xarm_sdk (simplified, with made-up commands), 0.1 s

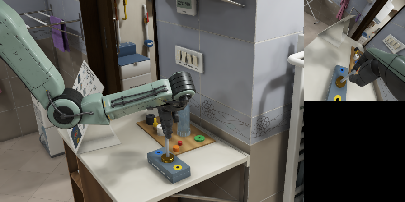R 566 -90 157, 3 9 -100, 30 95 9, 0, tips 19 41 149, 22 68 151, 8 52 89, -13 49 80. Base. Camera 6 -1056 753, 43 81 -39, 87 -49 -7
arm.set_servo_cartesian([566.3, -89.9, 156.5, 174.9, 0.0, 162.6])
arm.set_gripper_position(3)
arm.move_thumb(19.5, 40.6, 148.9)
arm.move_index(21.8, 68.0, 151.3)
arm.move_middle(7.8, 52.1, 89.4)
arm.move_ring(-13.3, 48.6, 79.7)
base.move(0.0, 0.0, 0.0)

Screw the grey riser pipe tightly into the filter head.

arm.set_servo_cartesian([565.5, -90.1, 155.4, 174.9, 0.0, 160.1])
arm.set_gripper_position(1)
arm.move_thumb(20.5, 48.6, 145.9)
arm.move_index(23.8, 58.0, 147.3)
arm.move_middle(7.8, 52.1, 86.4)
arm.move_ring(-13.3, 48.6, 76.7)
base.move(-0.1, 0.0, 0.0)
